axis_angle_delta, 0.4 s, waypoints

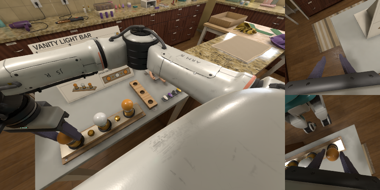R 368 127 957, 0 0 -100, 51 86 -1, 62. L 570 358 989, 34 6 -94, -18 -97 -13, 57. Base. Head -32 52. Camera 134 -40 1334, 53 -33 -78, -53 -85 0

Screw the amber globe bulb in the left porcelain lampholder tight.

right position: 0.0 0.0 0.0; rotation: 0.00 0.00 1.00 50.7
left position: 0.0 0.0 0.0
base: 0.0 0.0 0.0
